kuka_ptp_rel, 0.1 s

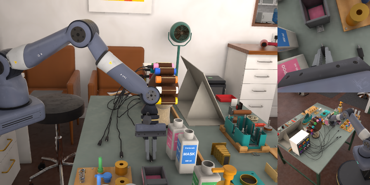R joints 64 72 53 -29 51 90, 259 -596 16, -28 -27 -92, -69 72 0, 12. Torso joints 524. Base. Camera -439 -1042 545, 76 56 -32, 60 -80 4

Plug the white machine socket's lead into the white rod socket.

PTP_REL {A1 0.12, A2 -2.57, A3 3.91, A4 -0.46, A5 -2.63, A6 -2.87}
GRIP(0.2)
